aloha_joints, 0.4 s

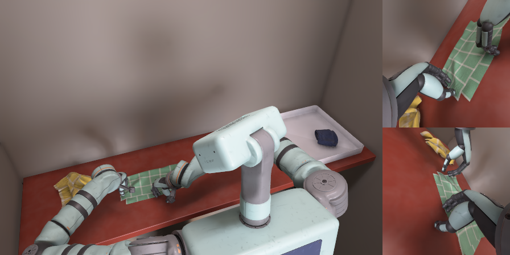R joints 96 22 -89 100 65 -73 98, 458 122 12, 1 1 -100, 82 57 1, 34, tips 13 16 104, 18 63 105, 4 62 105. L joints 45 70 -37 115 75 -71 51, 523 251 30, 0 0 -100, -93 37 0, 15, tips 13 -28 105, 18 -56 105, 3 -54 105. Torso joints 190. Base. Camera -274 274 947, 73 -27 -63, -35 -94 -1
[0.788, 1.217, -0.652, 2.004, 1.317, -1.232, 0.898, 0.18, 0.013, -0.028, 0.105, 0.018, -0.056, 0.105, 0.003, -0.054, 0.105, 1.670, 0.386, -1.547, 1.737, 1.135, -1.272, 1.711, 0.42, 0.013, 0.016, 0.104, 0.018, 0.063, 0.105, 0.004, 0.062, 0.105, 0.190, 0.000, 0.000, 0.000]

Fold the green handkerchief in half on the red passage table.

[0.774, 1.217, -0.654, 1.908, 1.499, -1.096, 0.442, 0.30, 0.012, -0.021, 0.104, 0.017, -0.058, 0.105, 0.003, -0.058, 0.105, 1.666, 0.385, -1.549, 1.731, 1.138, -1.265, 1.703, 0.44, 0.013, 0.016, 0.105, 0.018, 0.062, 0.105, 0.004, 0.066, 0.106, 0.190, 0.000, 0.000, 0.000]
